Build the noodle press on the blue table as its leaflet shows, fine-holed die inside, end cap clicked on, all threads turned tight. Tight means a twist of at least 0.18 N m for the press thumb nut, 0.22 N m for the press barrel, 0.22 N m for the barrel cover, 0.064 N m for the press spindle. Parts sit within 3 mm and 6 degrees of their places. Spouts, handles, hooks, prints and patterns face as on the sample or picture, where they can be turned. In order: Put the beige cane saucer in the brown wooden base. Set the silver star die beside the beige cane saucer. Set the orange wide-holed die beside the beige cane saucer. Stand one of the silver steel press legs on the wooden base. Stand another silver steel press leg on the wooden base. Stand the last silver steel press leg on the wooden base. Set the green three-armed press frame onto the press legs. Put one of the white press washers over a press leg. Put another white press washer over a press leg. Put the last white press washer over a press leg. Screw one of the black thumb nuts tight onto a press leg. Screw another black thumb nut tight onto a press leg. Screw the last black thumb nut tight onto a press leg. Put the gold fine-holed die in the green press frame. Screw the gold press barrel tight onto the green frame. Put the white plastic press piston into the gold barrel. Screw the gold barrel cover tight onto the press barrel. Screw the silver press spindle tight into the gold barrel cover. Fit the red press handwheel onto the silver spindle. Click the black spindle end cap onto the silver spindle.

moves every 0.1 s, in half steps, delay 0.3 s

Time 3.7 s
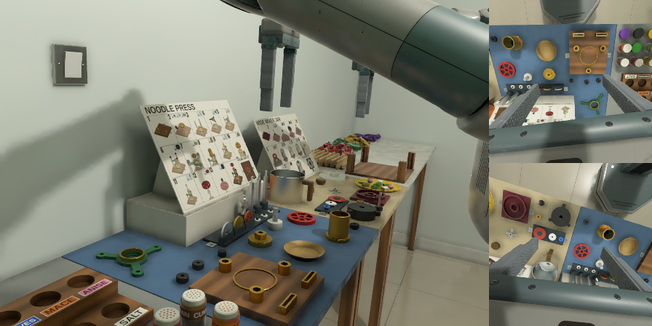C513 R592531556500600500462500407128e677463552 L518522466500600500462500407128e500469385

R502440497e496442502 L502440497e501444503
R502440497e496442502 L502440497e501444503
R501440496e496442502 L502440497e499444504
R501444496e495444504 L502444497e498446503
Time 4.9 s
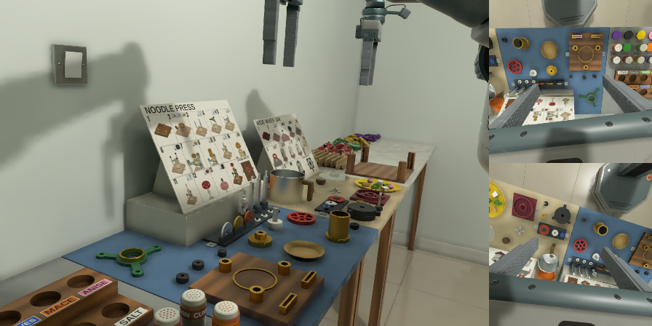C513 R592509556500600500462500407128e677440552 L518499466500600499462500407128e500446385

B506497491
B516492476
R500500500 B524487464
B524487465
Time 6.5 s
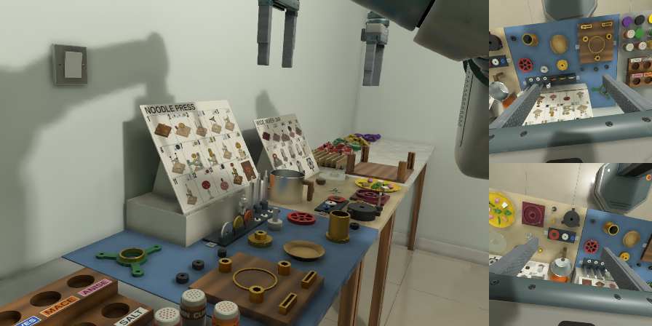C513 R600509568500600499454499411128e684440555 L518500486500600499454499411128e492446405

hold
R494510491500500500495 L487506494
R487522477 L471512485
R472546452 L442526468
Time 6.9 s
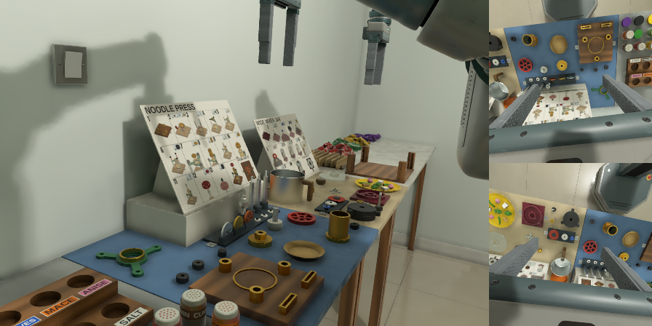C513 R600508567500600500454500411128e685440555 L518499484500600500454500411128e492446405

R458568433 L412540455502502501500
R446588420 L389552446
R440600413500502500500 L376560444
R438604410 L372562442500502500500
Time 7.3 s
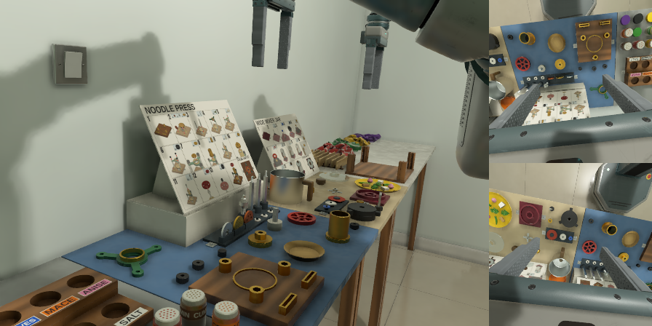C513 R598513563500600500454500411123e683440556 L513501483500600500454500411128e491448403

R439606408 L372562442
R439606405 L372562439e471548436
R439606405 L372562439
R437606404 L369562440499502502500
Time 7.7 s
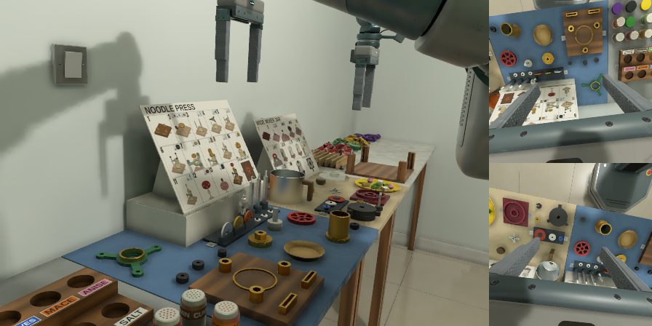C513 R590526553501600501453501412123e671436559 L497509476500600500453500412128e484456392

R436608406498502503500 L369562440
R436608406e318522512 L369562440
R436608406e320548513 L371562441502502501500
R437608404e326578517 L372562442
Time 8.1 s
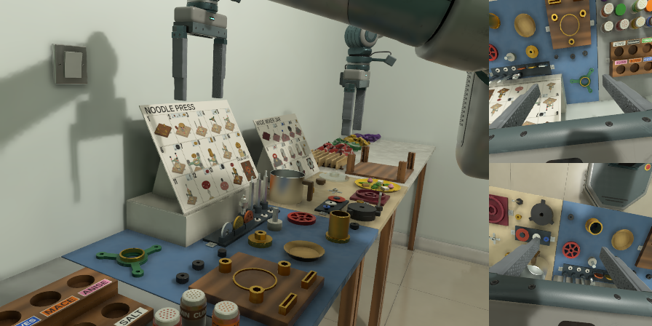C513 R579545537501600501453501412123e649432562 L475520466501600500452500412128e480463383

R437608404e330594512 L371562441
R437608404e328598497 L375560442501502503500
R436608406e332602485 L381556443
R438606407499502502500e349614484 L403546454
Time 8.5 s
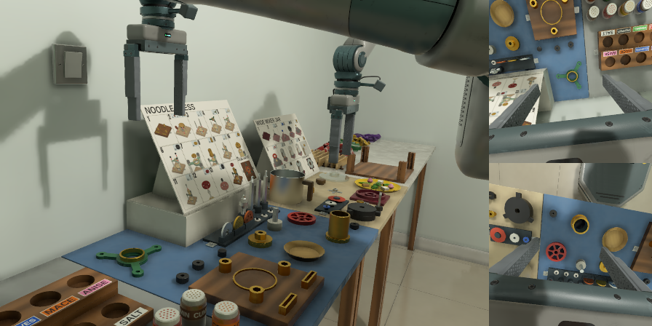C513 R569561524501600501452501412123e621436563 L454530457501600500451501413128e477470376

R449584426e385594484 L429532466
R469552453e432562490 L459518479
Re468528493
R497506493
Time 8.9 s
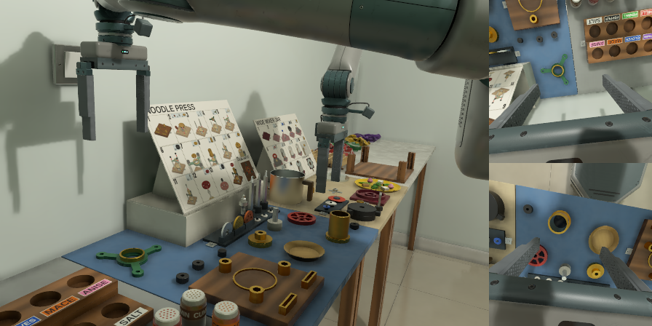C513 R560578509501600500452501413123e595450562 L436539449501600500450501413128e476476374

hold
R500500500499500502500
hold
hold
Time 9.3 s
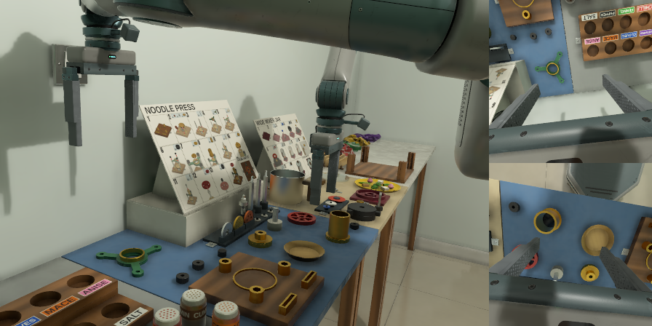C513 R557583505501600500451500413123e586458561 L433541448500600500450500413128e476478374

hold
hold
R504498498 L504496498
R505496496 L507496497
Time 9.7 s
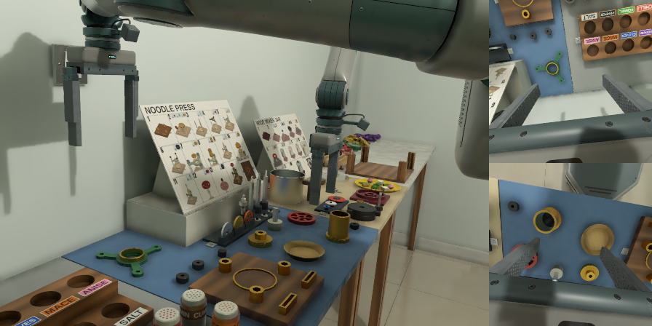C513 R556583506500600499451500413123e587458561 L432541448500600500450500413128e476478374

hold
hold
hold
hold
hold
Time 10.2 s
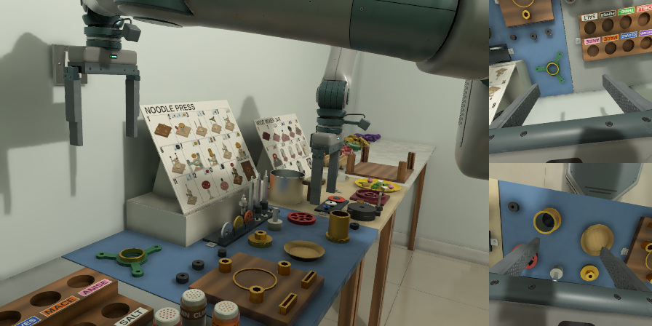C513 R557583505500600499451500413123e587458561 L433541448500600500450500413128e476478373

R502498501
R503496507502500501500
R504494515504502501500
R506490523506504502500
R505488532506504502500
R506484541508506503500e522478503
R508480549509506501500
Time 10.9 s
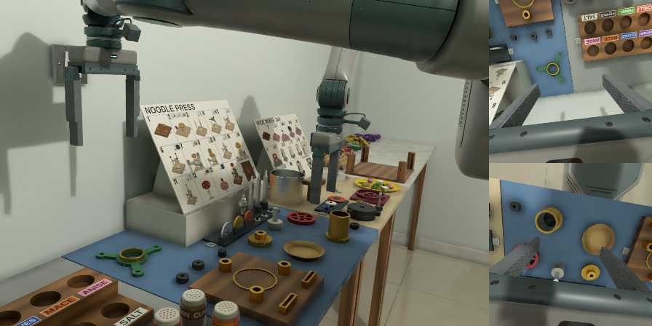C513 R557582507500600500451500413123e587458561 L433541448500600500450500413128e476478373

R511476556512508501500
R512472564512510501500
R513470569513512502500
R517466574513512502500e550464508
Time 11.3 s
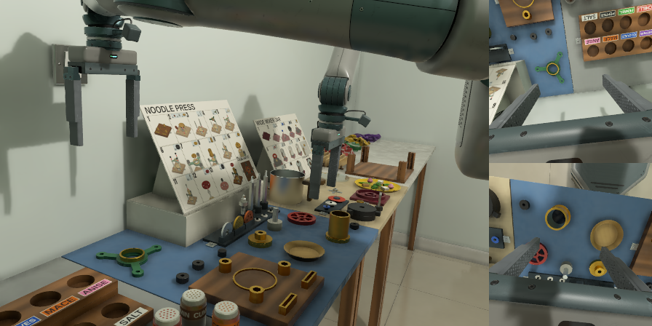C513 R558580513499600504448503415123e591455562 L433541448500600500450500413128e476478373

R521462580515512503500e553462504
R526460583515514503500e560460504
R531456586516516501500e564462505
R535454587516518501500e570464507
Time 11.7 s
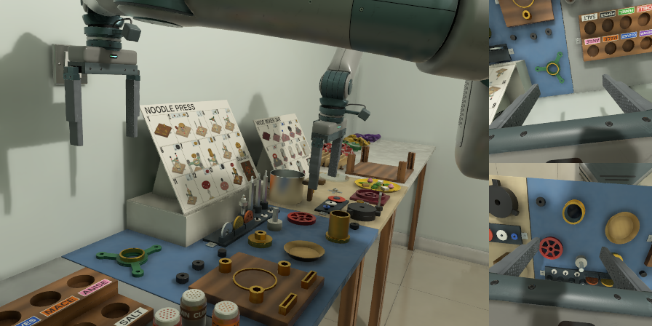C513 R560576524499599511443508418123e598450564 L433541448500600500450500413128e476478373

R540452587516518501500e574464505
R546452589515520503500e582466505
R550452587513520502500
R556452584513520502500
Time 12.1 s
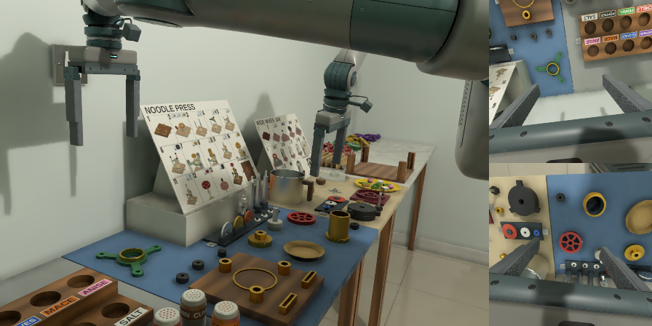C513 R563570535499598518437513423123e609444565 L433541448500600500450500413128e476478373

R560454579513522502500
R563456574511522502500e595484499
R566458569511522502500
R569462562508522503500
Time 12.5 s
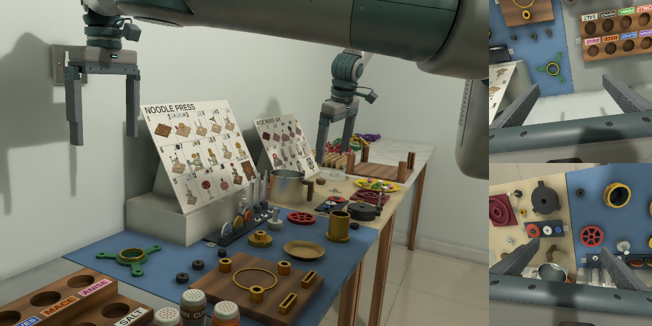C513 R571562551499597525429517432123e623439566 L433541448500600500450500413128e476478373

R572466554506522502500
R572472547503522502500
R572478540501522503500
R571486531498522503500e596528498
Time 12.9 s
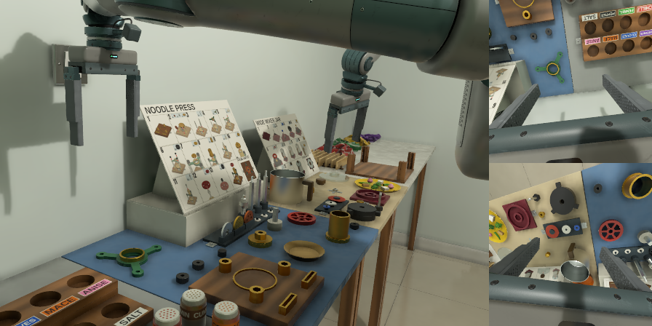C513 R581556562501596530421519442123e640437566 L433541448500600500450500413128e476478374

R567492522496520502500e592538500
R563500514495518504500e588546499
R556506507493516503500e581552502
R550512498491514503500e574560502
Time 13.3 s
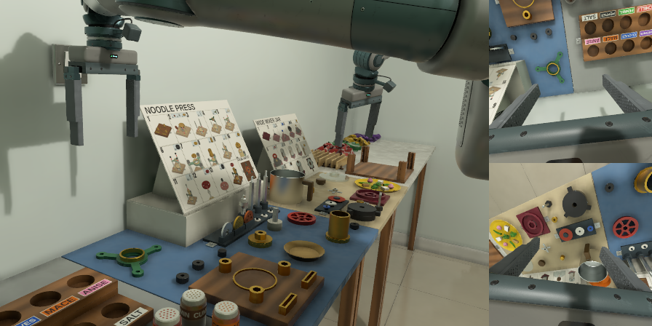C513 R592553568503596529414517451123e657440565 L433541448500600500450500413128e476478374

R543516490491512503500e570568504
R536520483488510504500e563574504
R529524476488506504500e554580506
R519528469485504504500e543584508
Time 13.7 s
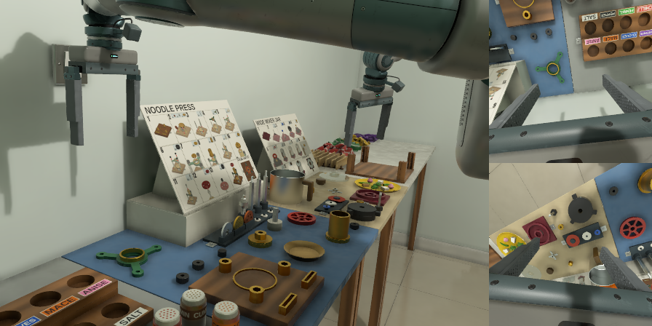C513 R600554570503597525410514458123e672447565 L433541448500600500450500413128e476478374

R510530463485500504500e539590510
R501530460483498503500e527596514
R493528457483496503500e514598515
R485528454483492503500e509598516
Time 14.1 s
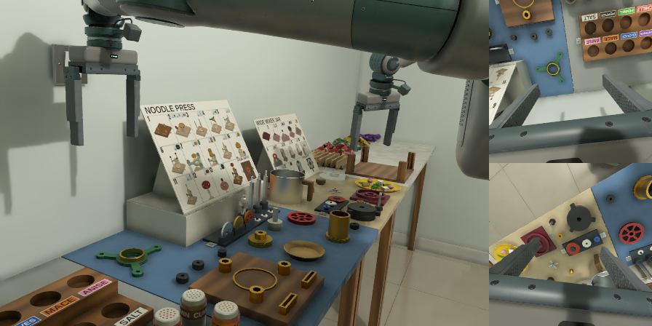C513 R604557567501598519408509461123e681458565 L433541448500600500450500413128e476478374

R479526452485490504500e497596515
R473524448485488504500e486594517
R468520447488486504500e479590520
R464518446488484504500
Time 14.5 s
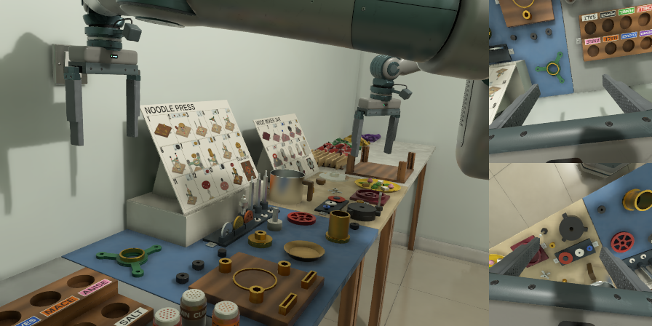C513 R604563560499600509409502458123e685471566 L433541448500600500450500413128e476478374

R460514449489482502500
R459512450489480502500
R459508450492478502500e451568522
R458504452493478503500e446556519
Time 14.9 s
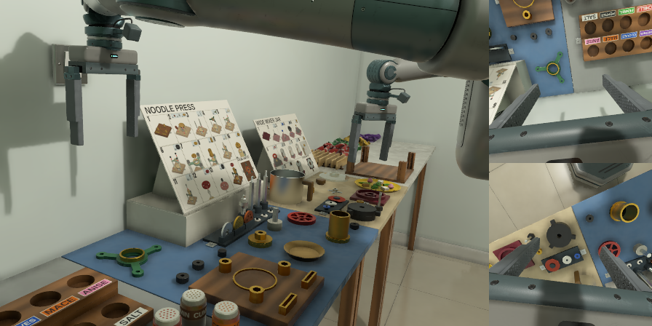C513 R599566554497600502412498453123e684484569 L433541448500600500450500413128e476478374

R458500452494478501500e440548520
R457496454494476501500e436542519
R459494457497476501500e434536518
R461492461497476501500e434530515
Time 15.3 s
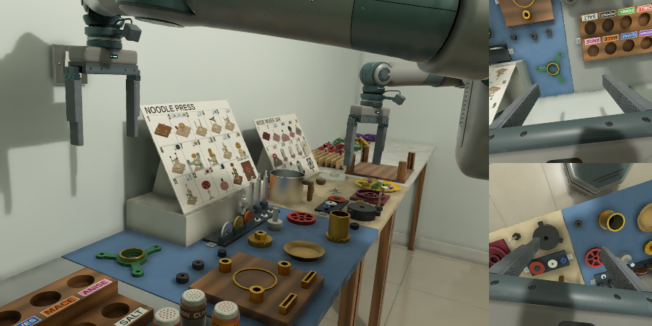C513 R593568547496600497418495444123e678494571 L433541448500600500450500413128e476478374

R464490464500476500500e434522515
R465488466500478500500e437516515
R467486470503478499500e435512514
R470486473503480499500e439508512
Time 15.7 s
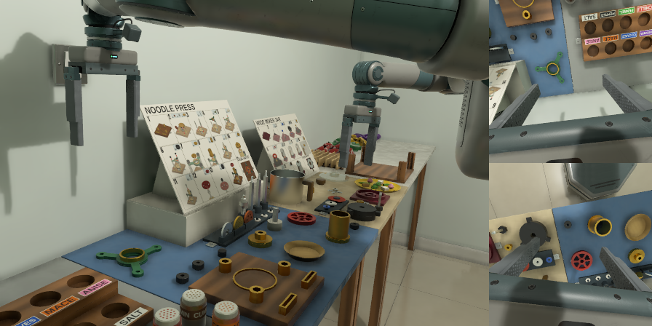C513 R586567539496600494427493433123e669499574 L433541448500600500450500413128e476478374

R472484476504480498500e439504512
R476486479504482498500e443502509
R476484481504482498500e446500509
R480486484506484499500e449498507
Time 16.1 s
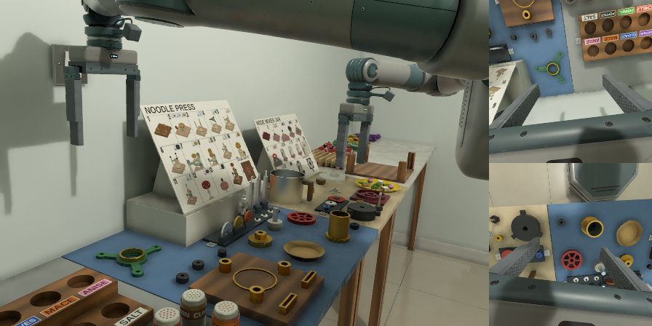C513 R580566535497600494435494424123e660501576 L433541448500600500450500413128e476478374

R483486486506486499500e455496506
R486486485506486499500e458494505
R487488487503488499500e466494504
R488488489503490499500e469496503
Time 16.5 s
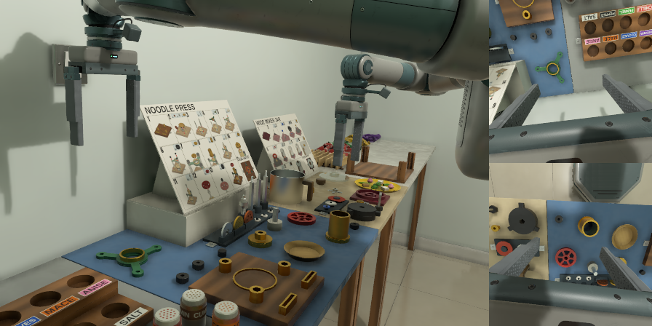C513 R577564533499600496442496419123e652501578 L433541448500600500450500413128e476478374

R491490492503492499500e476494503
R493490493503494499500e479494503
R495492494503494499500
hold
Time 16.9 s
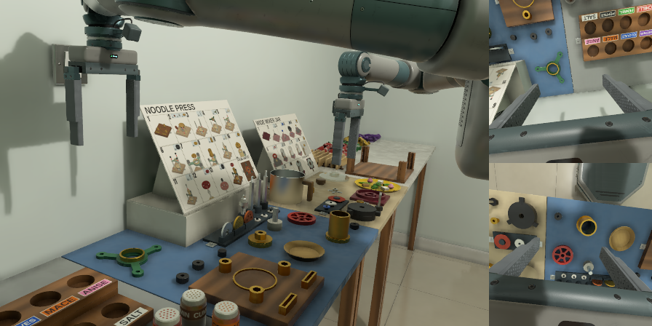C513 R575562531499600498447498415123e647500578 L433541448500600500450500413128e476478374

hold
hold
hold
hold
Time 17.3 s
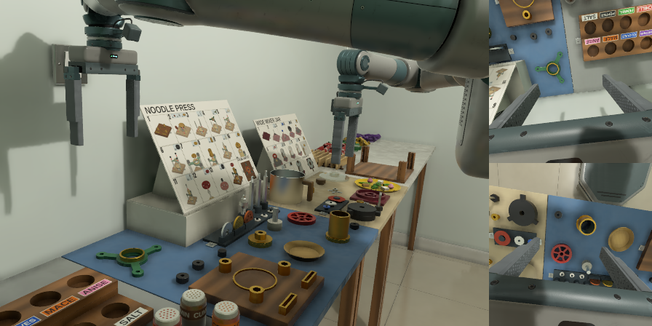C513 R574561531500600500450500414123e644499579 L433541448500600500450500413128e476477374

hold
R499498497
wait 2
R495506489
R489516478501500498500
R475536459
R461554440
R451570426 L499498497
